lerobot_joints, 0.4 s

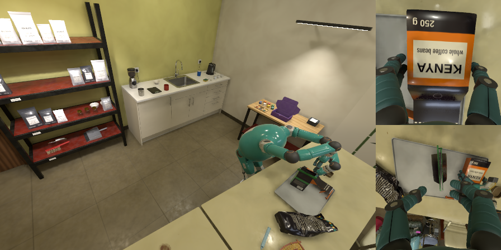R joints 151 70 -82 94 -57 108 142, 462 -173 290, -2 0 -100, -16 99 0, 46, tips 0 -32 146, 12 31 146, -12 31 147. L joints 127 41 -88 80 -59 92 150, 481 21 47, -35 0 -94, 7 100 -2, 126, tips 0 72 146, 12 -71 147, -12 -71 146. Torso joints 340. Base. Camera 403 -1550 1227, -59 55 -59, 63 77 8
{"right_j1.pos": 150.5, "right_j2.pos": 70.2, "right_j3.pos": -81.8, "right_j4.pos": 94.2, "right_j5.pos": -56.8, "right_j6.pos": 108.4, "right_j7.pos": 142.2, "right_grip.pos": 37, "right_thumb_x.pos": 0.0, "right_thumb_y.pos": -32.4, "right_thumb_z.pos": 145.8, "right_index_x.pos": 11.5, "right_index_y.pos": 30.7, "right_index_z.pos": 146.4, "right_middle_x.pos": -11.5, "right_middle_y.pos": 30.7, "right_middle_z.pos": 146.6, "left_j1.pos": 126.6, "left_j2.pos": 40.8, "left_j3.pos": -87.9, "left_j4.pos": 79.8, "left_j5.pos": -59.3, "left_j6.pos": 91.8, "left_j7.pos": 149.9, "left_grip.pos": 100, "left_thumb_x.pos": 0.0, "left_thumb_y.pos": 72.3, "left_thumb_z.pos": 145.6, "left_index_x.pos": 11.5, "left_index_y.pos": -71.0, "left_index_z.pos": 146.7, "left_middle_x.pos": -11.5, "left_middle_y.pos": -71.4, "left_middle_z.pos": 146.5, "t1.pos": 340.3, "forward.pos": 0.0, "left.pos": 0.0, "turn_left.pos": 0.0}

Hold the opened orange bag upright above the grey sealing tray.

{"right_j1.pos": 151.4, "right_j2.pos": 68.5, "right_j3.pos": -80.6, "right_j4.pos": 88.4, "right_j5.pos": -57.3, "right_j6.pos": 112.2, "right_j7.pos": 135.1, "right_grip.pos": 65, "right_thumb_x.pos": 0.0, "right_thumb_y.pos": -50.1, "right_thumb_z.pos": 145.8, "right_index_x.pos": 11.5, "right_index_y.pos": 49.5, "right_index_z.pos": 146.4, "right_middle_x.pos": -11.5, "right_middle_y.pos": 49.5, "right_middle_z.pos": 146.5, "left_j1.pos": 126.6, "left_j2.pos": 40.8, "left_j3.pos": -87.9, "left_j4.pos": 79.8, "left_j5.pos": -59.3, "left_j6.pos": 91.8, "left_j7.pos": 149.9, "left_grip.pos": 88, "left_thumb_x.pos": 0.0, "left_thumb_y.pos": 66.5, "left_thumb_z.pos": 145.6, "left_index_x.pos": 11.5, "left_index_y.pos": -62.7, "left_index_z.pos": 146.7, "left_middle_x.pos": -11.5, "left_middle_y.pos": -62.1, "left_middle_z.pos": 146.4, "t1.pos": 340.3, "forward.pos": 0.0, "left.pos": 0.0, "turn_left.pos": 0.0}
